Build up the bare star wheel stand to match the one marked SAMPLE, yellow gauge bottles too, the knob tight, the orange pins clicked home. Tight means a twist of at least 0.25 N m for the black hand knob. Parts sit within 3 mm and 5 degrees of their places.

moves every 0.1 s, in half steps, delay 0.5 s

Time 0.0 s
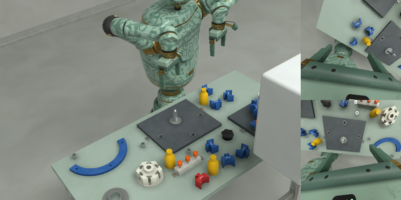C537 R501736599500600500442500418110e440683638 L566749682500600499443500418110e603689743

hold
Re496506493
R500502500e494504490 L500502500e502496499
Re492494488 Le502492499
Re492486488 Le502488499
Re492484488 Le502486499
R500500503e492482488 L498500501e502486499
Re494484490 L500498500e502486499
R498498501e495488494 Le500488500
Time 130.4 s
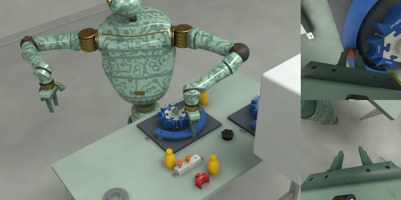C537 R354779618500600500481500402047e321721682 L525804591501600499482501598020e581723626

hold
L500498500500500500510
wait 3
L498494501
L498484501
L500466497
L499448490
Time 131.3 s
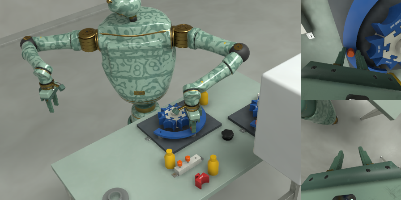C537 R354779618500600500481500402047e321721682 L525804591501600499482501598030e581723627

L494450468500500500511
L485468434
L476486399501500502500e448488442
L471496380
L469498369
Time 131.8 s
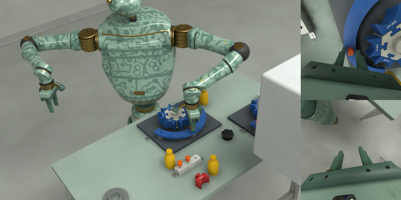C537 R354779618500600500481500402047e321721682 L524799590501600499482501598030e582720627

L469498369
L472502382
L476508405
L485514436
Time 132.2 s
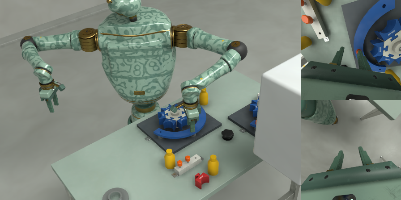C537 R354779618500600500481500402047e321722682 L521793575500600500482500598041e572717617

L494520471496500501500
L501520492
L502512499
hold
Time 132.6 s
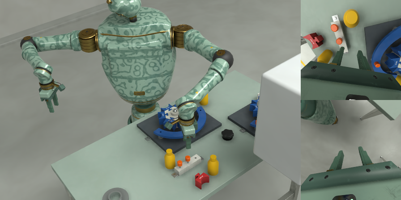C537 R354779618500600500481500402047e321722682 L515793549500600501482499598041e553721604

L500502500500500500500
hold
hold
hold
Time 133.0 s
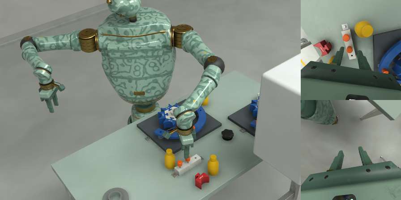C537 R354779618500600500481500402047e321722682 L513797543499600500482500598041e550724603

L504506502
L510514502500500497500
L513524502
L511532501
